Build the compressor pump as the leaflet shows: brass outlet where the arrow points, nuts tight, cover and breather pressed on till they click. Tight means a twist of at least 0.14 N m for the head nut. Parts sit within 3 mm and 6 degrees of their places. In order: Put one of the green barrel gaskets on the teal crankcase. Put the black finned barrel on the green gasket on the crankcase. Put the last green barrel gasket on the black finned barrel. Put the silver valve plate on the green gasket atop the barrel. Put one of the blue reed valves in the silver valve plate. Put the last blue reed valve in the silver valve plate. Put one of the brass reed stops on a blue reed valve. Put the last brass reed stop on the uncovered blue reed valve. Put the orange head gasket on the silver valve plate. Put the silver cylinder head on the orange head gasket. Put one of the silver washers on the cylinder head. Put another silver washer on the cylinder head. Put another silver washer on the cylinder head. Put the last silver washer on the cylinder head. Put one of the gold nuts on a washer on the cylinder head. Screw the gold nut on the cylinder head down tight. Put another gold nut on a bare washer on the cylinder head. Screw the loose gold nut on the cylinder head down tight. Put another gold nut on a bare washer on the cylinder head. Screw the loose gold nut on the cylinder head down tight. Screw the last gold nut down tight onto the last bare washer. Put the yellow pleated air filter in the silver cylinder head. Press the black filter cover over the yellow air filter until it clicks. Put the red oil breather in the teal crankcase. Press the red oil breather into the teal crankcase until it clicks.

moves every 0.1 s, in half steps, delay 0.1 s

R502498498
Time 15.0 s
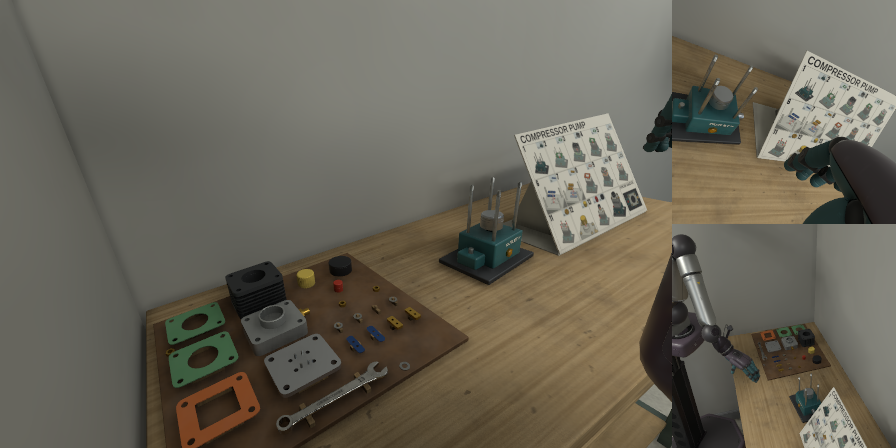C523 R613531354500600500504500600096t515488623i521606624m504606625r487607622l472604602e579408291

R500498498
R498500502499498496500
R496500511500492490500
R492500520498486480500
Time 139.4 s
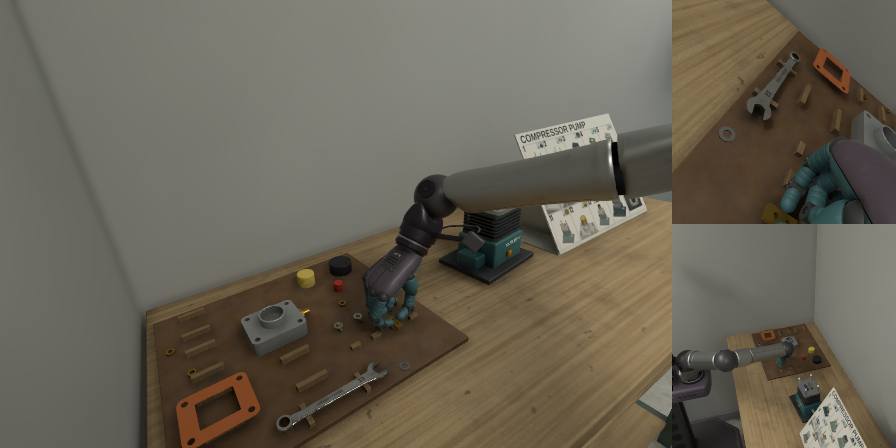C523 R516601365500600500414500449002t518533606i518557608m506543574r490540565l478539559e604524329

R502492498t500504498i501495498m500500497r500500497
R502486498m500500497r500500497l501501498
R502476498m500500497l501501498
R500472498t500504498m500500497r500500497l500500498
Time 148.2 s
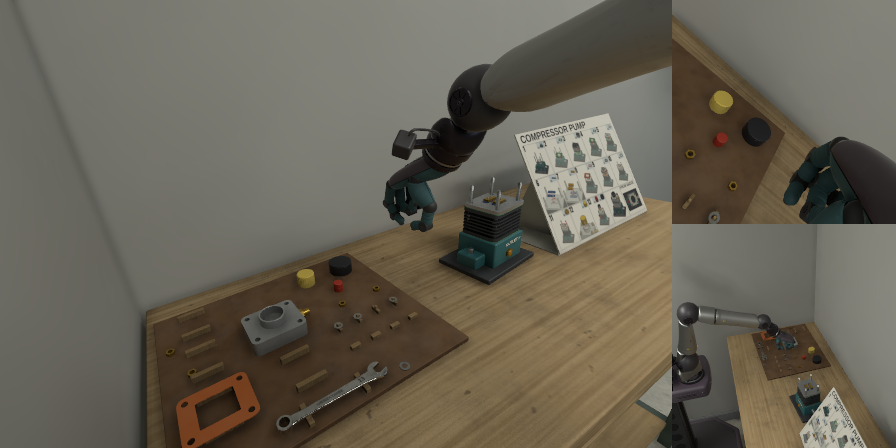C523 R523561376503600501447500585009t518530606i517565608m506544574r490540566l478539559e584480283

R390522420
R390522420
R390522420e458500505
R391522422e457504509
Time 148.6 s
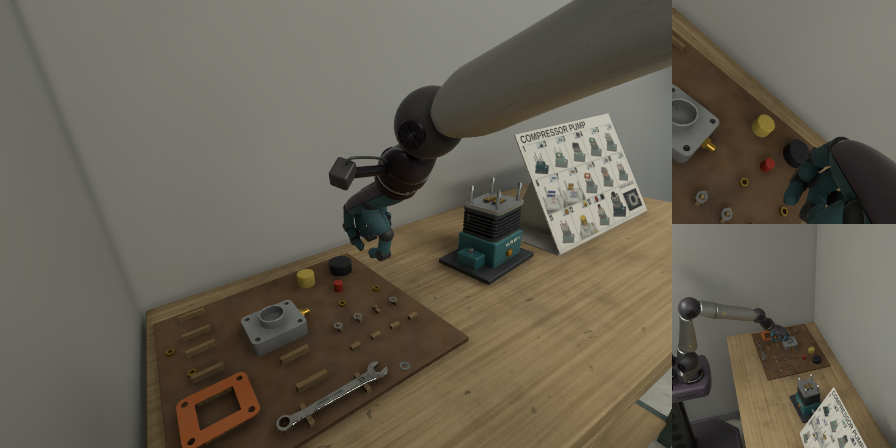C523 R504565363502600501448501585009t518530606i517565608m506544574r490540566l478539559e575478281

R393522421e454506516
R393522421e448510516
R395520423e447510518
R402520427500502502500e447512518
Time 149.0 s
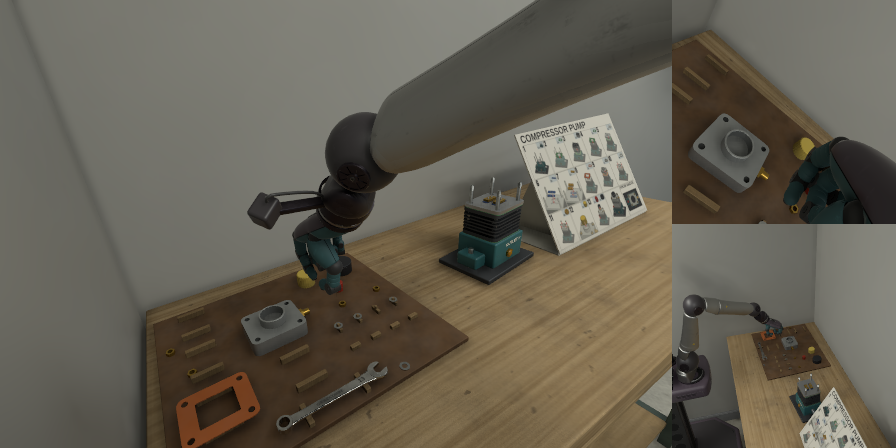C523 R486569350502600501448501585009t518530606i517565608m506544574r490540566l478539559e568479283

R433512449
R467506472
hold
hold
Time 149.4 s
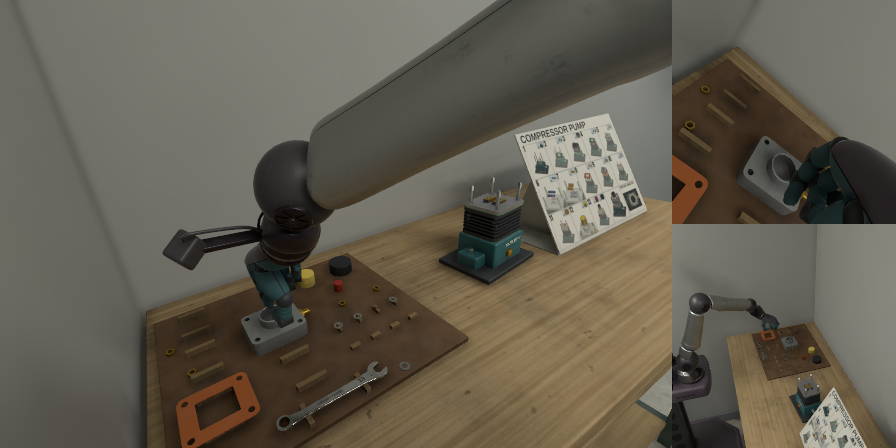C523 R472572340502600501448500586009t518530606i517565608m506544574r490540566l478539559e561481285

hold
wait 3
R504498501
hold
hold
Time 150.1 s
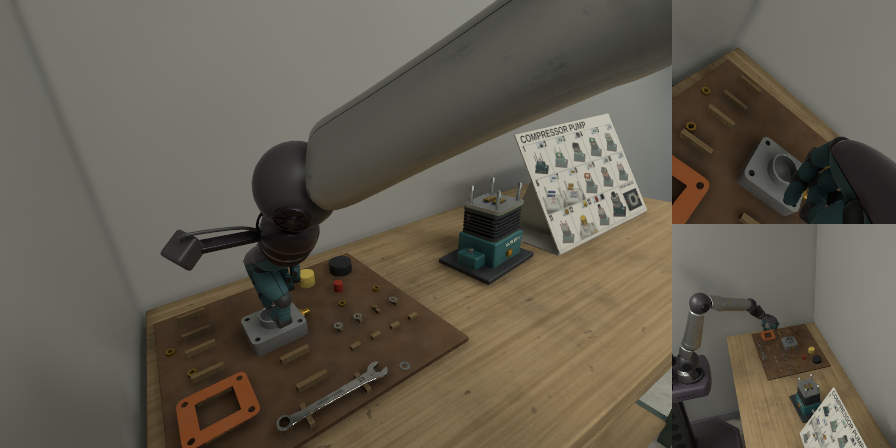C523 R472572341501600501448500586009t518530606i517565608m506544574r490540566l478539559e561481285

hold
B500499500
B500492500
B499478501
R506498501 B499461501
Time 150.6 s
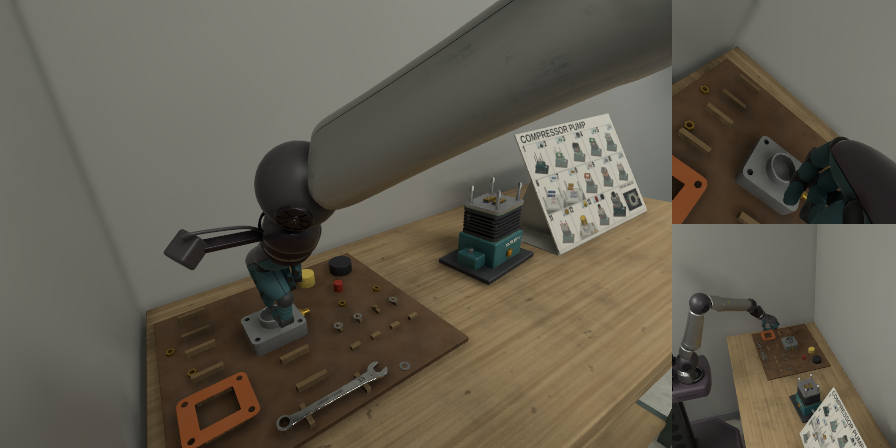C523 R474572342502600501448500586009t518530606i517565608m506544574r490540566l478539559e564481287

B498448501
B498442500
B498442501
B499448501
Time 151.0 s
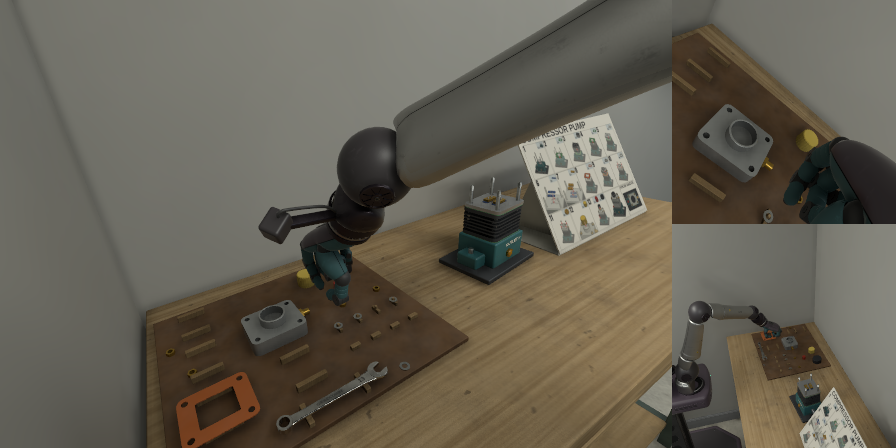C523 R493572351501600501448500586009t518530606i517565608m506544574r490540566l478539559e579481294

B499458501
B499473500
hold
hold
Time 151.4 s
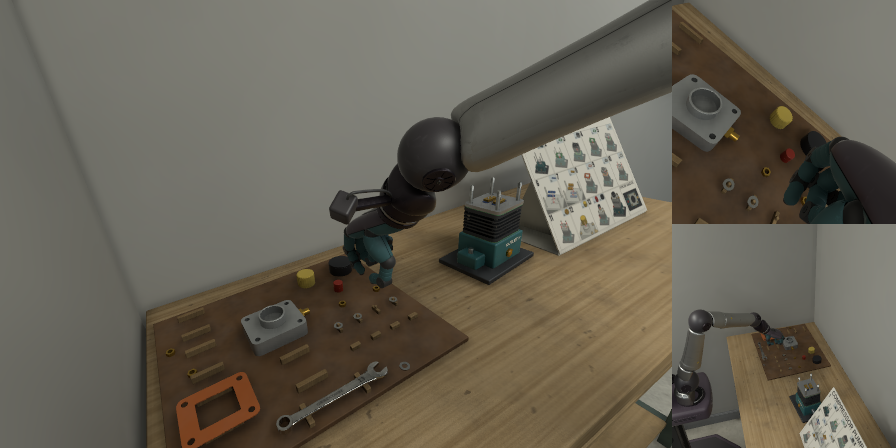C523 R507572358501600501448500585009t518530606i517565608m506544574r490540566l478539559e594481302

hold
hold
hold
hold
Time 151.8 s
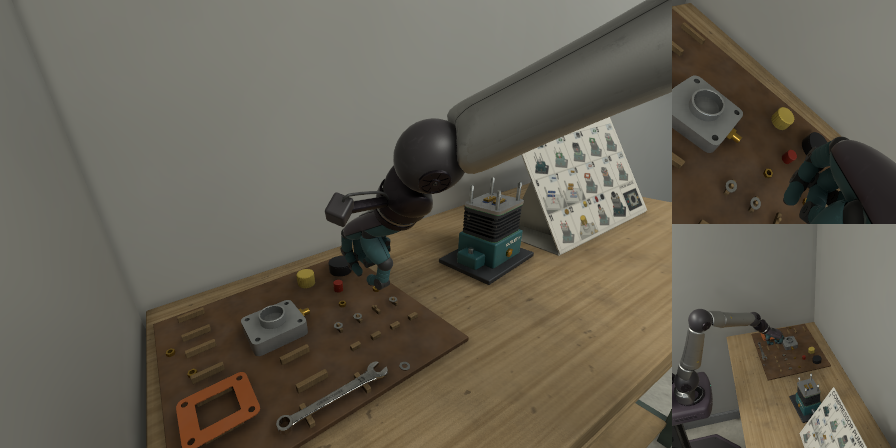C523 R505572357501600501448500585009t518530606i517565608m506544574r490540566l478539559e594481302

hold
hold
R475502481
R449506462
R422510442
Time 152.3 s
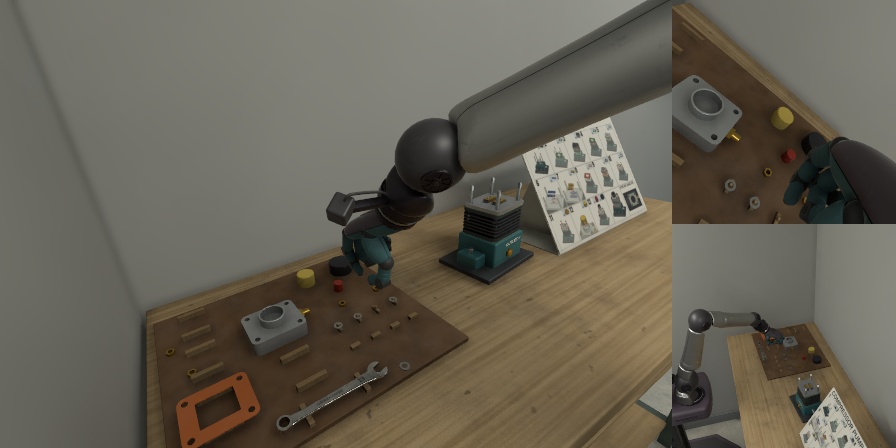C523 R505572357501600501448500585009t518530606i517565608m506544574r490540566l478539559e594481302

R410512434
R404512429500500502500
R404512429
R404512429
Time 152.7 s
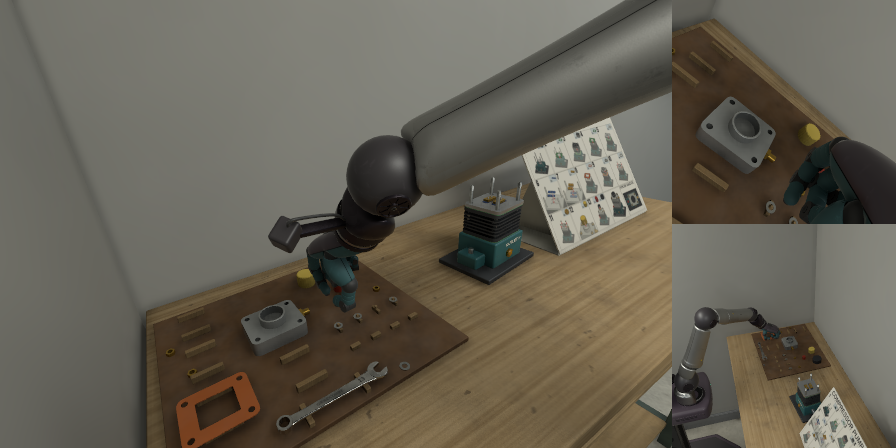C523 R490574347501600501448500585009t518530606i517565608m506544574r490540566l478539559e584484305

R404512429498502502500e422536509
R402512429e420542507
R405512431
R412512433
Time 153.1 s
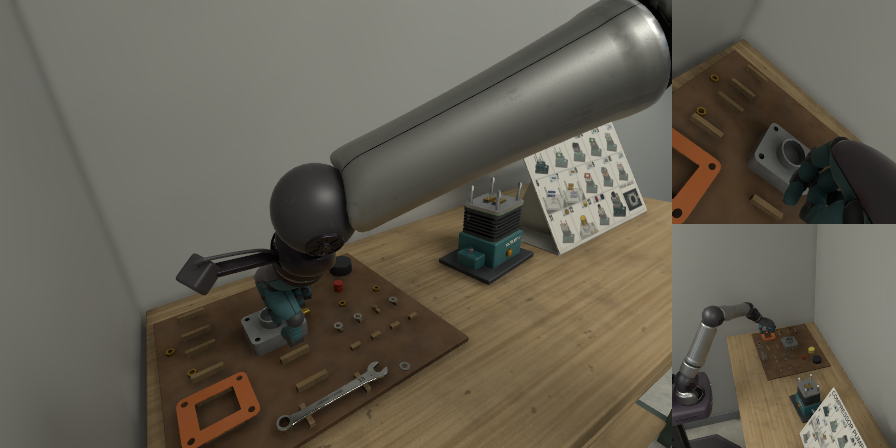C523 R473577335500600500449500586009t518530606i517565608m506544574r490540566l478539559e571490306

R424510441
R450506460
R475502481
hold
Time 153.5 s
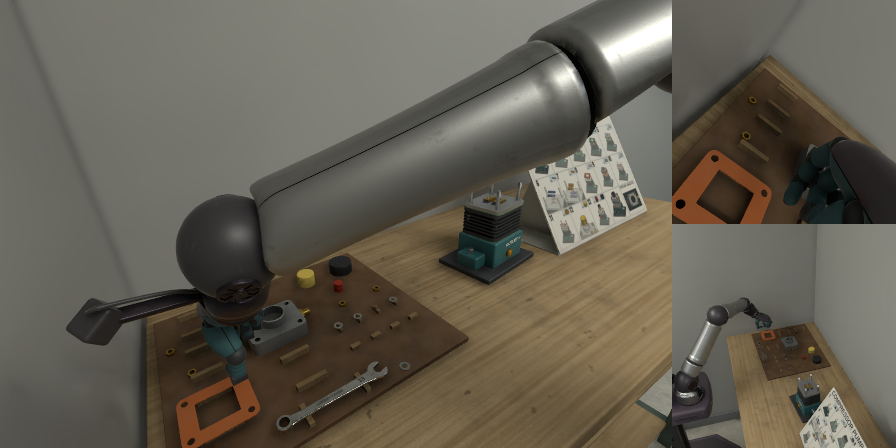C523 R458579325501600500449500586009t518530606i517565608m506544574r490540566l478539559e559497304

hold
hold
hold
Rt500497504i499504505m500500504r500500501
Rt500487514i499516515m499505523r500498512l501498506
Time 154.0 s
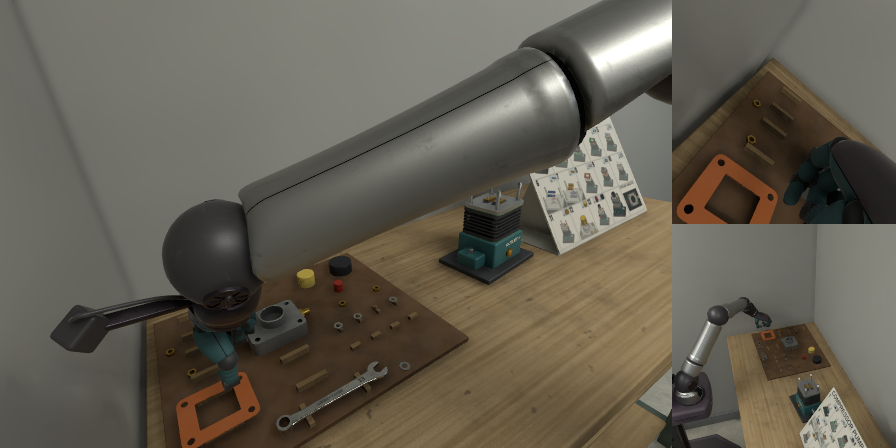C523 R458579325500600500449500586010t518529607i517565609m506544574r490540566l478539559e559497304

Rt499471517i501531516m497528543r498508538l501500526
Rt499468512i504533509m496551543r496542553l497524545
Rt499473503i505520501m498553525r495567539l492559537
Rt498486498i503510498m502532506r499551516l493561514
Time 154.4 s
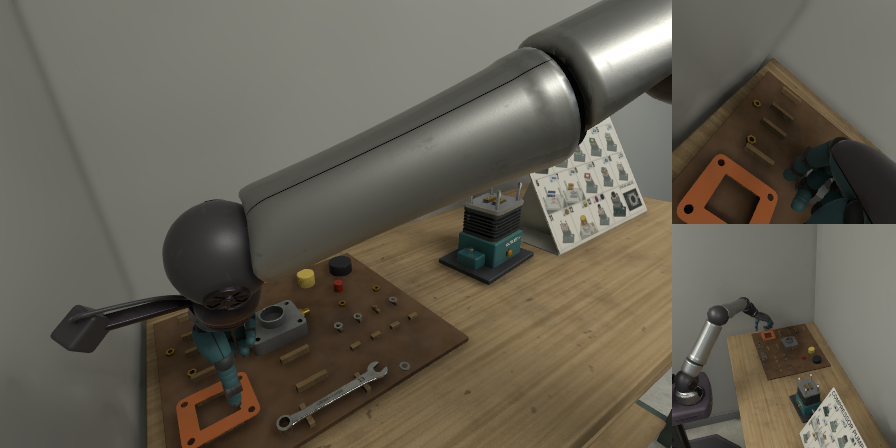C523 R458579325500600500449500586078t517498625i519600625m502581624r487563617l477550600e559497304

Rt498494498m501516500r501527500l496536497
Rr502510498l500512495
Rm500504500l500504498
R498504500498500502500t500503502i500496502m500497500r500498499l501500500
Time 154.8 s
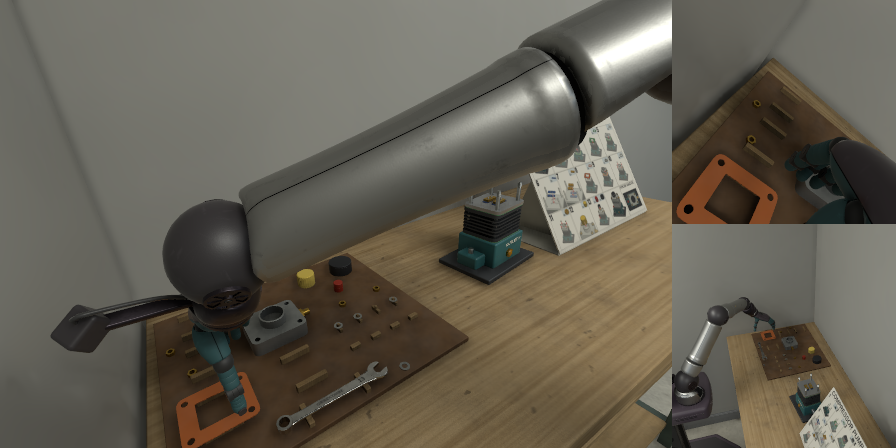C523 R458579325500600500449500586096t515488623i521606624m504606625r488606622l472601604e559497304

R484520503497500505500
R471536508496500509500i500497501l500499501
R461548511494500511500
R461552509494500511500l500501500
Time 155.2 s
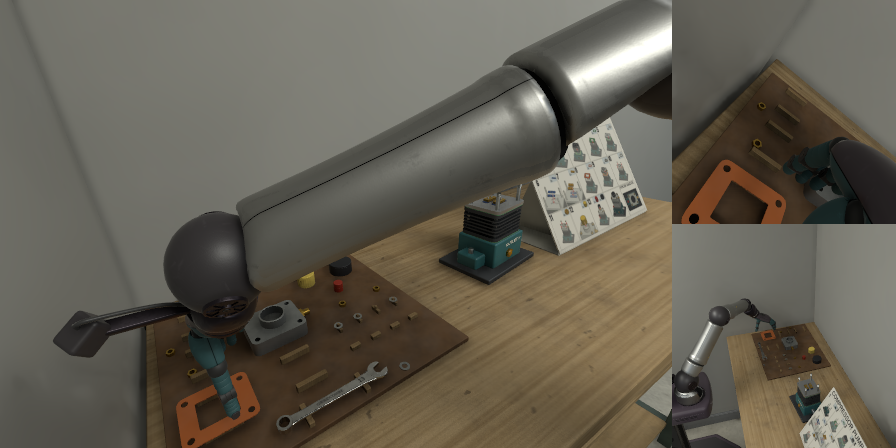C523 R455583326497600498449500586096t515491624i521602625m504602625r487603621l472601604e557499305

R471552506494500510500
R482550504
R492546502e482524510
R498540500e483520508
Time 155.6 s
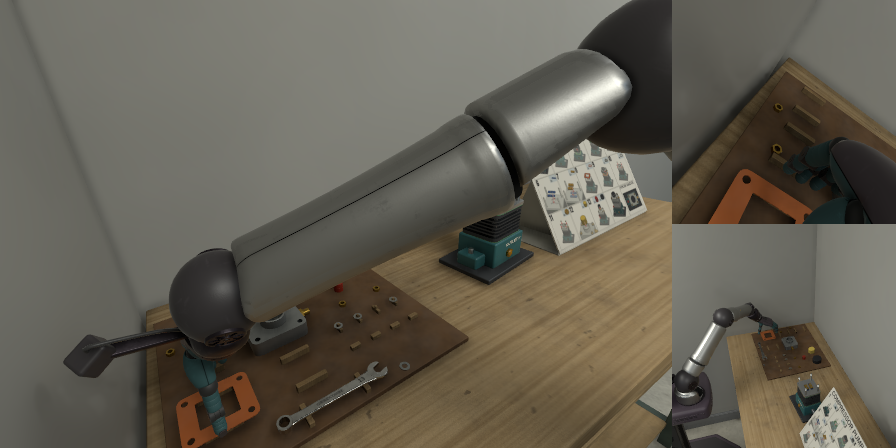C523 R449592327493600495449500586096t515491624i521602625m504602625r487603621l473600604e552504307

R502532500500502502500e487516507
R504524499e490510502
R502514500500500502500
R502504500
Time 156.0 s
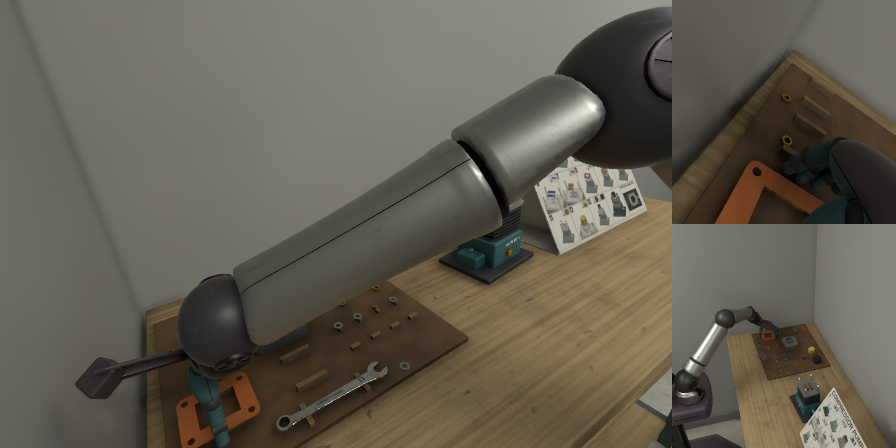C523 R449598327492600495449500586096t515491624i521602625m504602625r487603621l473600604e550507308

hold
hold
Rt500505500i500494500m500495500r500495500l500496502
hold
Rt500505500i500495500m500495500r500495500
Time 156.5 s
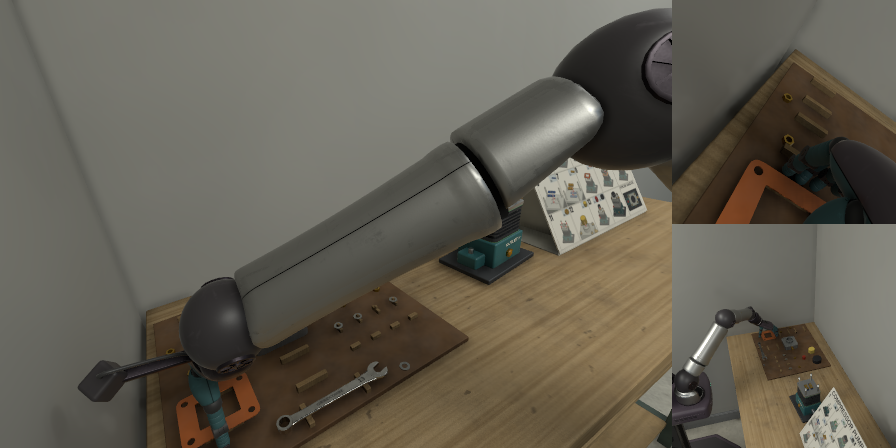C523 R449598327492600495449500586089t515495625i521598626m504600625r487600621l473598606e549507308

Rt500501500i500499500m501500500r500496500l500499501
Rt500505501i500497501m500498500
Rt500501500i500499500m500499500
Rt500506501i500497500r500496500l500497501
Rm500499500
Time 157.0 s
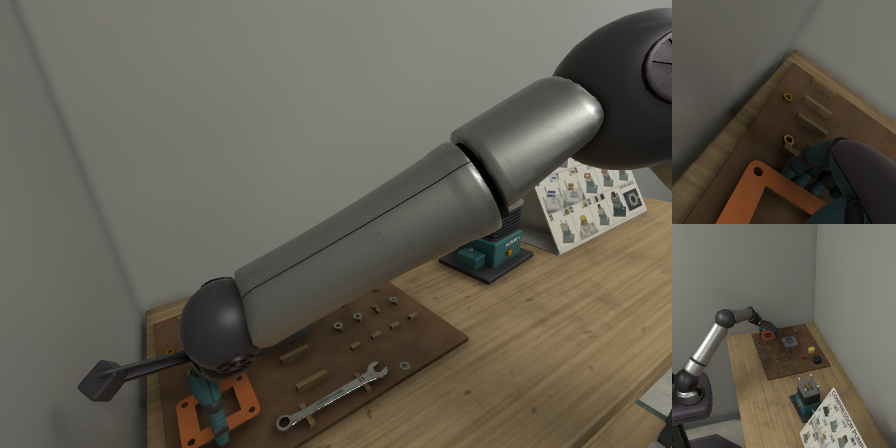C523 R449598327492600495449500586083t515498625i521595626m504596625r487595621l473596607e549507308

R504496499r500499500
R504492499r500498500l500499501
R504484499i500497501
R502474500
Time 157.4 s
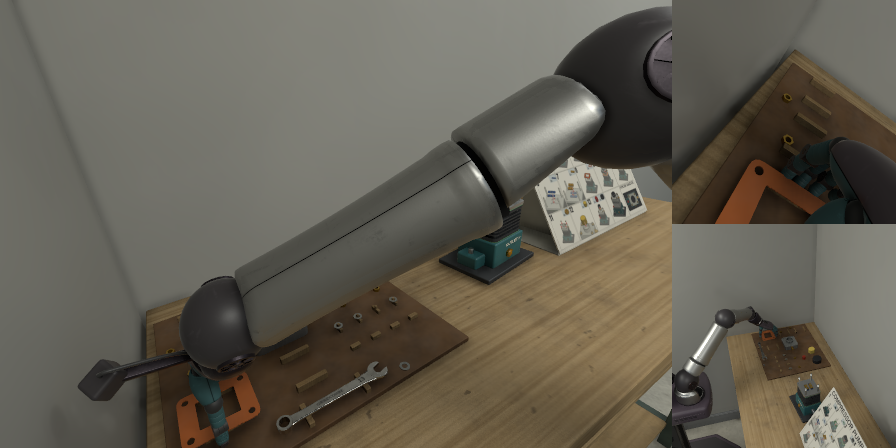C523 R449598327492600495449500586081t515499625i521595625m504596625r487594621l472593608e550507308

R502470500
hold
R502488498
Rt499505500
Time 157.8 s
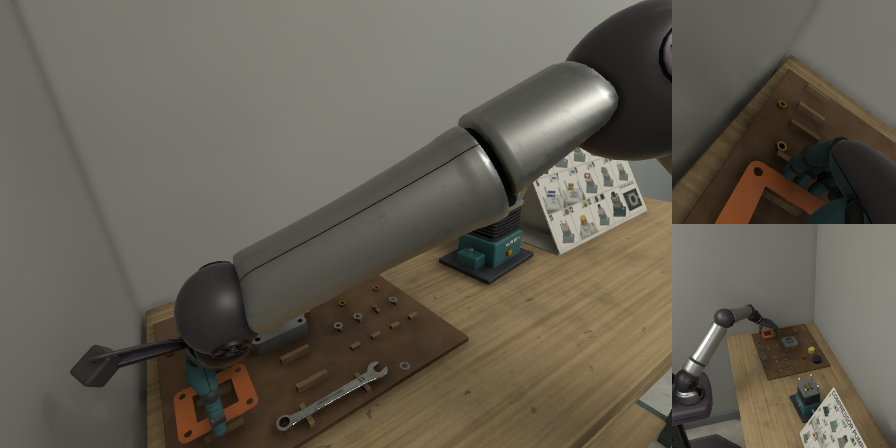C523 R449594327492600495449500586081t515499625i521595626m504596625r487594621l473592608e551505308

hold
hold
R533482521
R565466545
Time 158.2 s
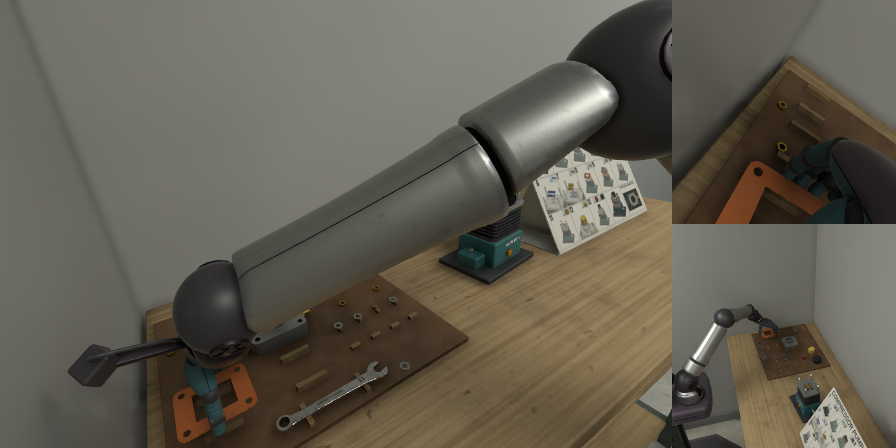C523 R449594327492600495449500586081t515499624i521595626m504596625r487594621l473592608e551505308

R595450567
R606444573500498500500
R609444574e600446519
R611444576
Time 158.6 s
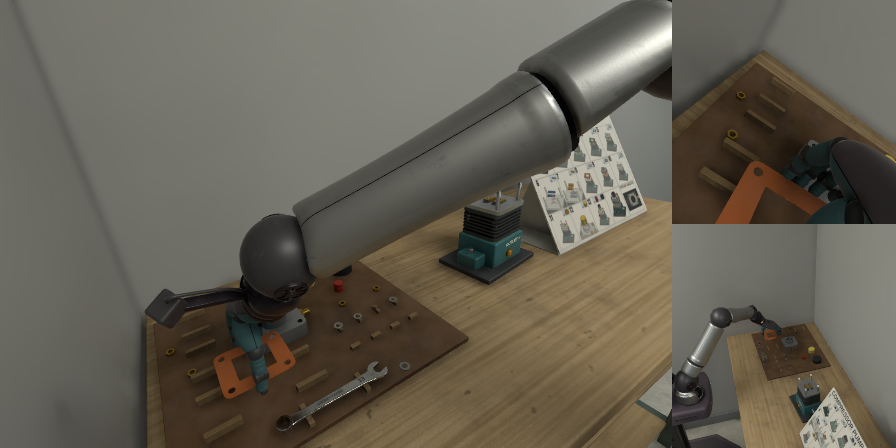C523 R464586337491600495448499586081t515499624i521594626m504596625r487594621l473592608e562497310

R611444576498498500500
R611442576
R609442576
R609442576500498500500
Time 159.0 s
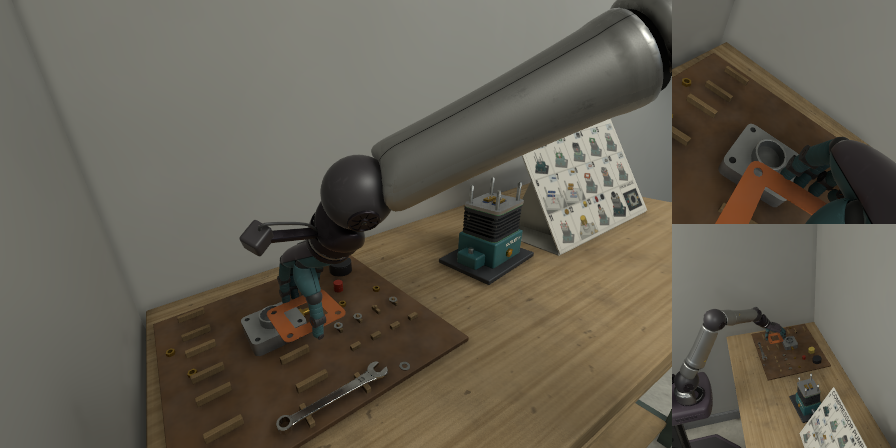C523 R482577350491599495448500585081t515499624i521594626m504596625r487594621l473592608e580488311

R609444576500498500500
R611444576500496500500e589480493
R613448577e587484493
R614450579e581488494
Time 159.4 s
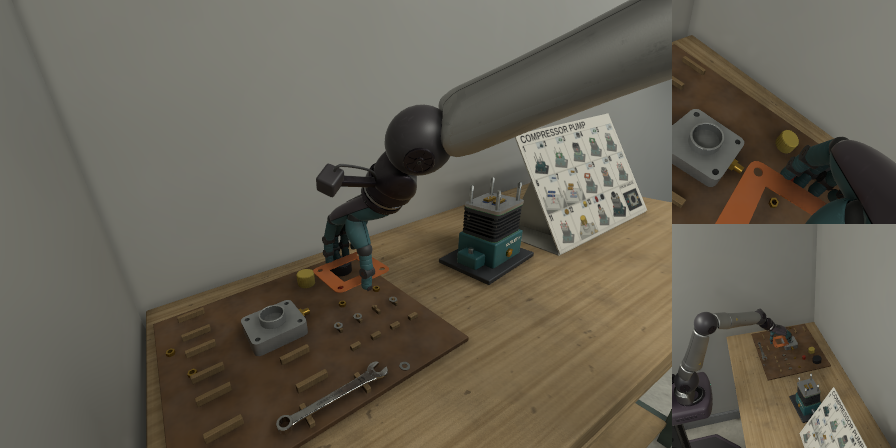C523 R501567363491599495446500584081t515499624i521594626m504596625r487594621l473592608e595483309

R614456579500498500500e574492492
R614460579e571498495
R616468579500498502500
R616472581
